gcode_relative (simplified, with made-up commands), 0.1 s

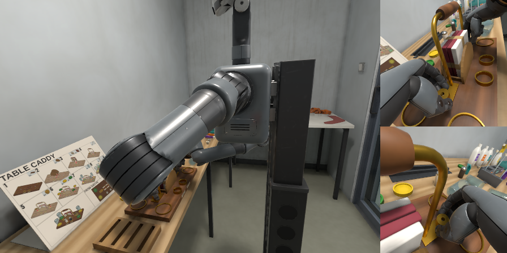R 395 -131 49, 32 13 -94, 54 -84 7, 20, tips 16 30 123, 25 67 124, 6 65 124, -13 42 57. L 397 97 50, -22 -28 -93, -67 74 -6, 19, tips 17 -30 123, 25 -64 124, 6 -66 124, -14 -42 56. Base. Camera 15 722 545, 30 -91 -27, -95 -29 -6

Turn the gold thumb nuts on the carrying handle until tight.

T1 G91 G1 X0.3 Y0.1 Z-0.4 A0.0 B0.1 C0.6 S5.9
T1 M100 (thumb) -1.5 -4.5 1.0
T1 M100 (index) 0.5 3.5 0.6
T1 M100 (middle) 0.0 2.5 0.6
T2 G91 G1 X0.0 Y0.0 Z0.0 A0.0 B0.0 C0.5 S5.1
T2 M100 (thumb) -0.1 5.4 1.1
T2 M100 (middle) 0.0 -1.7 0.1
